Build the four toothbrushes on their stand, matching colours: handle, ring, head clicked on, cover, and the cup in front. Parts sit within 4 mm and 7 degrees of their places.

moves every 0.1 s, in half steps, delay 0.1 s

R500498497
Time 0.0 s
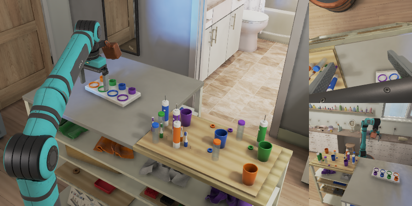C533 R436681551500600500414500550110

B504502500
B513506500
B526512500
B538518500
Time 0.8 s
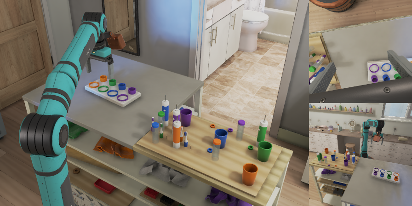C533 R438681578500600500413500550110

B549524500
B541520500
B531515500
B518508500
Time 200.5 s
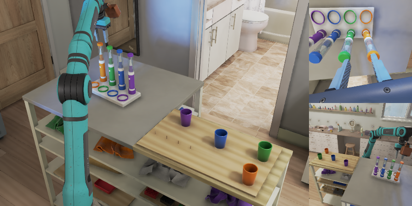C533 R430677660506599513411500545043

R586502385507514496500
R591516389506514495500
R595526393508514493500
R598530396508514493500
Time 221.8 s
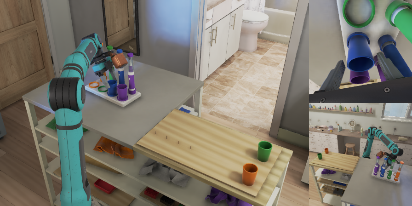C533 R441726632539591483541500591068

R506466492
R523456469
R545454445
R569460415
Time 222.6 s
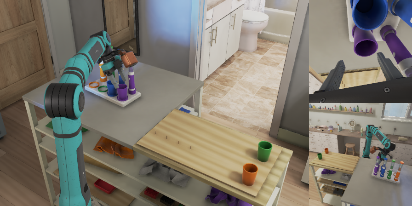C533 R457717615538591483541500591068

R611494393
R613496396
R616498399
R619500402
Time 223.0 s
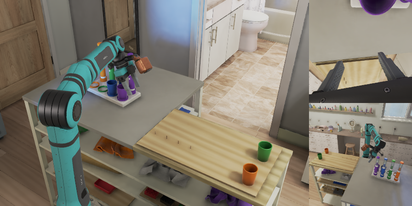C533 R475716599538591483541500591072

R621502405
R623500406
R625502409
R627502411
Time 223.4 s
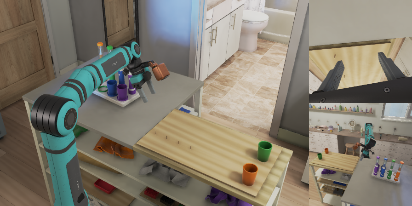C533 R494717584538591483541500591072

R626502414
R628504415
R629502417
R630502418
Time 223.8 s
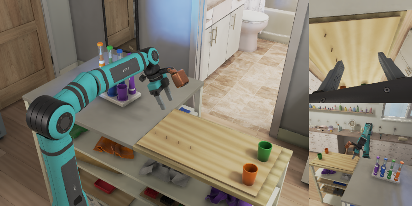C533 R517718568538591483541500591072

R630502418
R632504420
R632504420
R633504421
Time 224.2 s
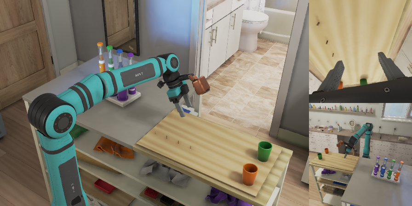C533 R535718557538591483541500591072

R633502421
R633502421
R634502423
R633504421
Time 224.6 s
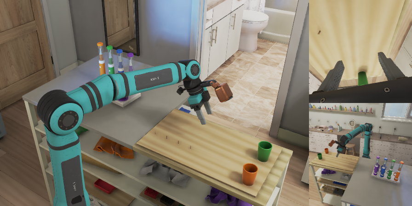C533 R556719545538591483541500591072

R633504421
R632504420
R632506420
R630506418
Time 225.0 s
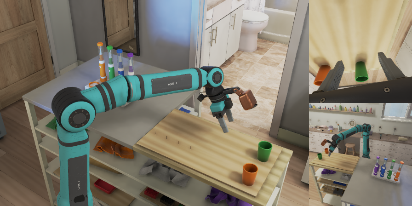C533 R580720531538591483541500591072

R629508417
R625508418
R616510420
R595510436
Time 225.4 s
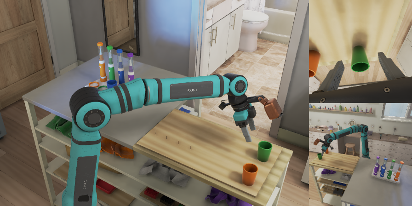C533 R597722519538591483541500591072

R570510452
R539506471
hold
hold
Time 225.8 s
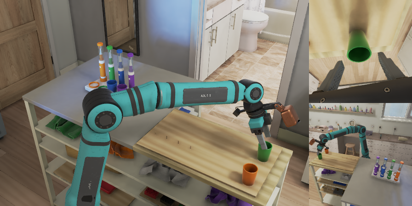C533 R609724512538591483541500591072

R500498497
hold
hold
hold
